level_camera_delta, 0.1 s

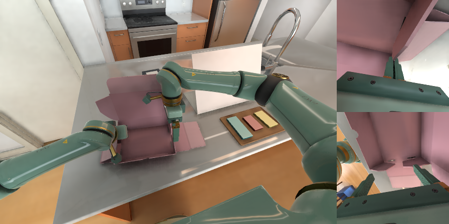R 16 419 307, 4 98 -17, -18 17 97, 109. L -215 464 313, -12 80 59, -98 0 -19, 2. Base. Camera 521, 0 73 68, 100 0 0

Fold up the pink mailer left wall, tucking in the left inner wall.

R501511497500501500500 L500500500500500500498 B500500500
